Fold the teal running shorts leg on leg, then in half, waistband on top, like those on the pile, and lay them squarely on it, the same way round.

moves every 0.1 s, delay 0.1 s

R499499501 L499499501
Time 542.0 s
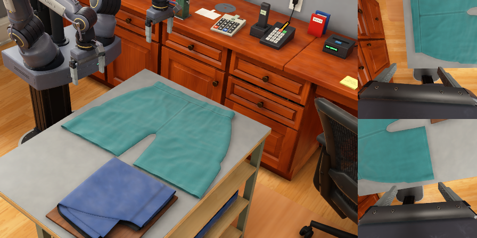C538 R429740612500600500432500426110e362645633 L490733684500600500432500427110e457644749

B501500506
B505500521
R500500500 L500500500 B509500539
B512501553
B512501556
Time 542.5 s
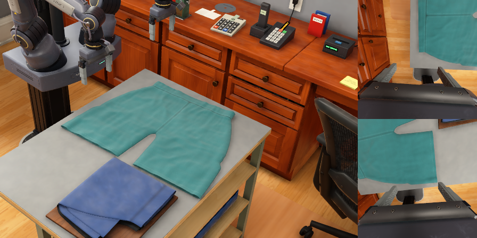C538 R441740615500600500440500420110e373646630 L495734693500600500440500420110e456644753

B511501551
B508500535
B504500517
hold
hold
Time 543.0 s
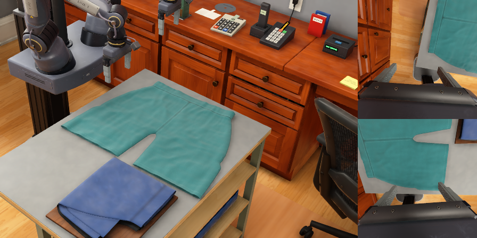C538 R454740620500600500449500414110e385645627 L499733703500600500449500414110e454644759

hold
hold
R505502493499500499496 L504503494500500499496
R511504485498500498491 L508505487499500499491
R516507478498500497500 L512508482499500499500
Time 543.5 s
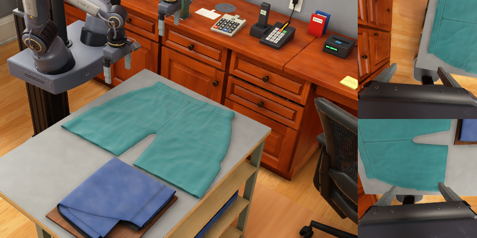C538 R456741617501600499449500414110e386646626 L501735701501600500449500414110e456645757

R519508475498500496487 L514509480499500498487
R521508473497500495500 L516511478499500498500
R523509470497501495495 L517512475498500497495
R525510469497501495500 L519513473498501497500
R527512466496500494496 L520513472498501497496
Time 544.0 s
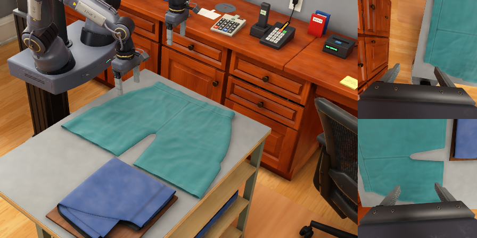C538 R467745604508600495448500414092e393649622 L509740690504600498449500414092e463647749

R528512465496500493500 L521514471498500497500
R528512464496500493495 L522515470498500497495
R530513463495501493500 L523516469498500497500
R530514463495501493496 L523517469498501496496
R530514463495500493500 L523517469497501496500
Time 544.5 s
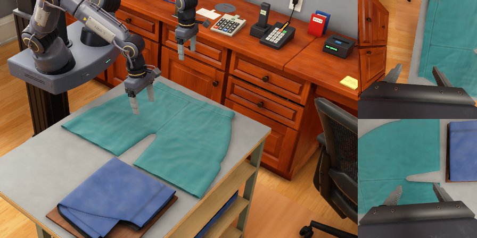C538 R484753583520597487448500415079e407659614 L523749672509599495448500415079e476655732

R530513464495500492496 L523517469497500496496
R531514465495500492500 L523517470497500496500
R530514466495501492495 L522517471498501496495
R529514467494501492500 L522517472497501496500
R528514467494500491496 L522518472497500496496
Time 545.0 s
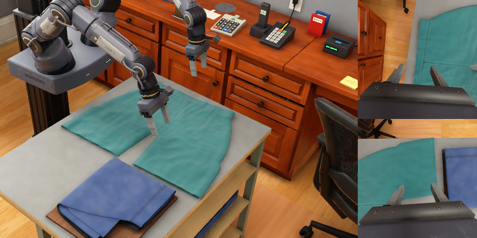C538 R501761564533592479447500415070e418672607 L535759656516598490447500415070e483667718

R527514470494500491500 L521517475497500496500
R525514472495501492495 L520517476498500496495
R524514474495500492500 L520517477498500496500
R523514475495500492500 L519517478497501496500
R522513477495501492500 L517515481497501496500
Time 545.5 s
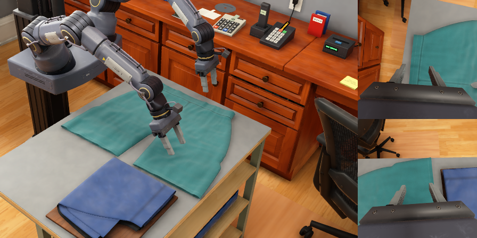C538 R514770549546584471447500415061e425687601 L546769643522597486447500415061e489680707

R520512480495501492500 L516515483497500496500
R518512481495500492500 L515515484497500496500
R517512483495500492500 L514514485498500496500
R516511485495501493500 L513513487498501497500
R514510487495501493500 L512512488498501497500
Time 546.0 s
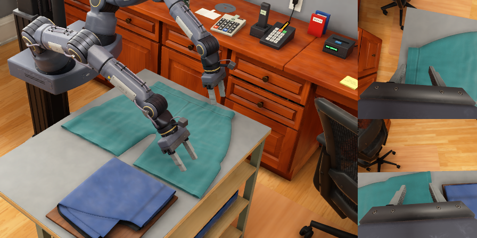C538 R525777539556575464446500416061e430701598 L554777634528594482446500416061e491692701

R512509489495500494500 L511512491498500497500
R511509491496500494500 L509510492498500497500
R510508493 L509510493
R508508494499500497500 L508509494499500499500
R506507496499500498500 L506508496499500499500
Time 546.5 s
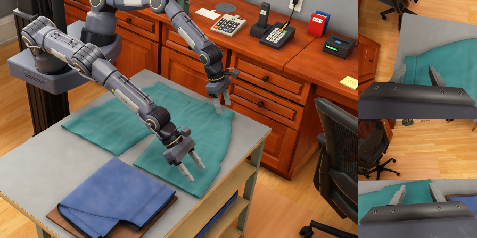C538 R531782534562568460446500416061e433714598 L560783630531593480446500416061e492702697

R504507497 L504507497
R504505498 L503506498
R503504498 L503504498
R501502500 L501502500
hold
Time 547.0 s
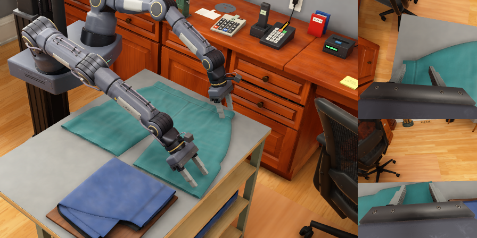C538 R533785532562567460446500416061e435722599 L562786628531593480446500416061e493707695

L499499501
hold
hold
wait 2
R498498502 L499499502
R498497503 L499498502
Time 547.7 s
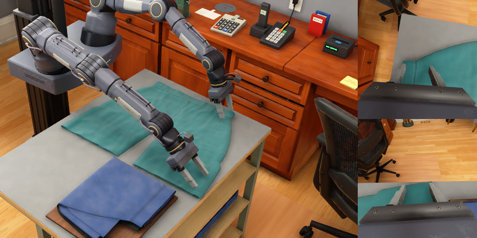C538 R533785532563567460446500416061e435721599 L562786628532593480446500416061e493707695

R498497503 L499498502
hold
hold
hold
R499500501 L499500501
R499502501 L499502501
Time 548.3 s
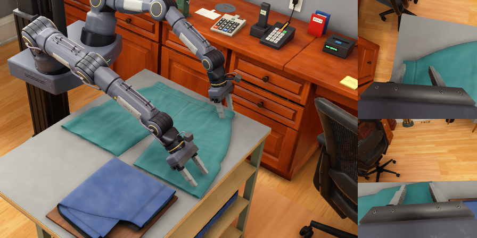C538 R533785532563567460446500416061e435720599 L562786628532593480446500416061e493707695

R498505502 L499505500
R498505502 L499505500
R499505502 L499505500
R499504501 L499504500
R499504502 L499505500
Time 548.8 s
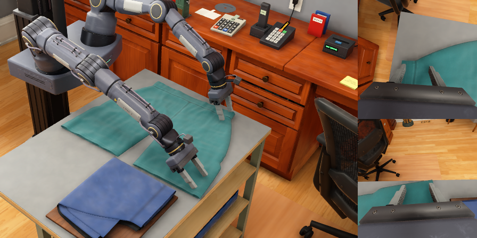C538 R533788533563567460446500416061e435723599 L562789628532593480446500416061e493709695

R499504501 L499505500
R499504502 L499504500
R498502502
hold
hold
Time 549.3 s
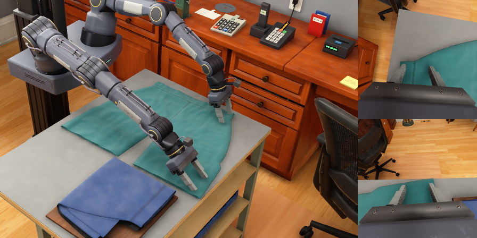C538 R533790533563567460446500416061e435725599 L562791627532593480446500416061e493711694

hold
R499499501 L499500501
R499501501 L499501501
R499502502 L499502501
R499502502 L499502502
R499502502 L499503502
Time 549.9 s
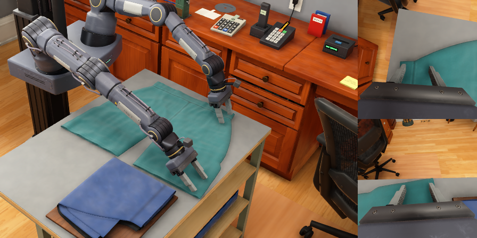C538 R533791532563567460446500416061e435726600 L562791627532593480446500416061e493712694

R498502502 L499503502
R498502502500500500497 L499503501500500500497
R499502502500500500509 L499503501
R499504502
hold
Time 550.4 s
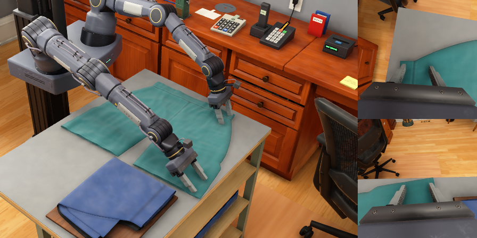C538 R533792532563566459446500416060e436728600 L562792627532593480446500416058e493713694

R498504502
L499503501
hold
L499503501500500501503
R498503502
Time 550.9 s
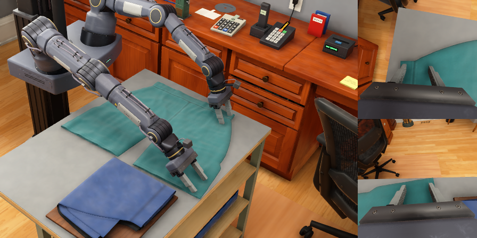C538 R533792532563566459446500416060e436728600 L562792627532593480446500416058e493714693

hold
hold
L499503502500500500497
hold
hold
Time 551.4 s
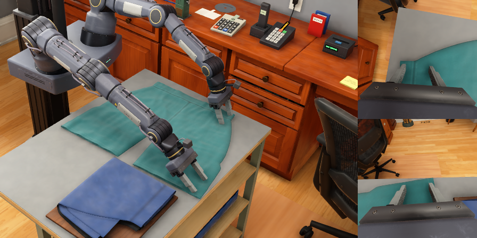C538 R533792532563566459446500416060e436728600 L562792627532593480446501416061e493714693

L498503501500500500496
hold
L498503501500500501503
hold
hold
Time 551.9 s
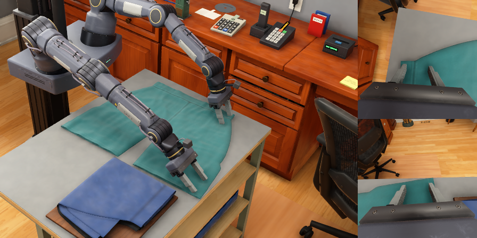C538 R533792532563566459446500416060e436728600 L562792627532593480446501416057e492713693

R499503502500500501493 L498503501500500500493
R499503503 L498503500
R500503504501500501490 L497503499500500501490
R500503505501500501494 L497503499500500501490
R500503505500500501490 L497503499500500500490
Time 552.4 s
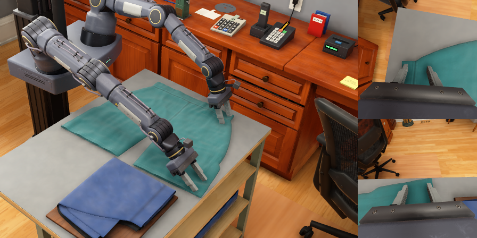C538 R533792533563567459446500416048e436728600 L562792627532593480446501416050e492714693

R500503505 L496503498
R500503505501500500495 L496503498499501501490
R501503506 L496503498
R501503505500500501494 L496503498500500501490
R501503506 L495503497500500501490
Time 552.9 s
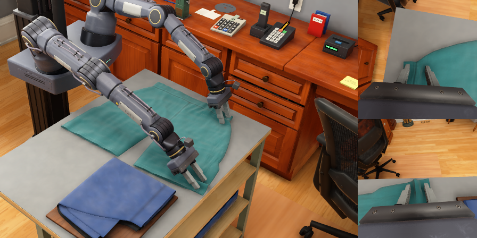C538 R534792534563566459445500416030e437727601 L561792625532593480446500416031e492714692

R501503506501500501494 L496503498500500500490
R501503506 L496503498500500500490
R500503505500500500494 L496503498500500501495
R501503506 L496503497
R501503506501499501493 L496503498500500500494
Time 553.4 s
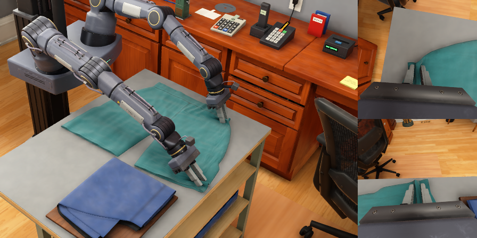C538 R535792535563566459445500416018e437726601 L560792624532593480446501416016e491715691

R501503506 L496503498
R500503505501500501496 L496503498500500501496
R501504506 L496503498
R501504506500500500495 L496503498499500501495
R501503506500500500495 L496503498499501500495
